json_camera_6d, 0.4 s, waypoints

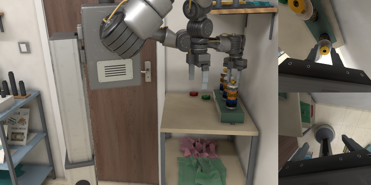R 232 -44 1025, 4 94 35, 20 34 -92, 110. L 507 -65 1384, 5 94 35, 66 23 -72, 42. Base. Camera 670, -4 -94 -35
{"right": {"position": [0.232, -0.044, 1.025], "rotation": [0.978, -0.109, 0.176, 0.203, 0.336, -0.920], "gripper": 0.110}, "left": {"position": [0.507, -0.065, 1.384], "rotation": [0.753, -0.262, 0.604, 0.656, 0.235, -0.717], "gripper": 0.042}, "base": [0.000, 0.000, 0.000]}

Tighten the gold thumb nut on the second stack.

{"right": {"position": [0.232, -0.044, 1.025], "rotation": [0.978, -0.109, 0.176, 0.203, 0.336, -0.920], "gripper": 0.110}, "left": {"position": [0.507, -0.065, 1.384], "rotation": [0.748, -0.263, 0.610, 0.662, 0.233, -0.712], "gripper": 0.020}, "base": [0.000, 0.000, 0.000]}
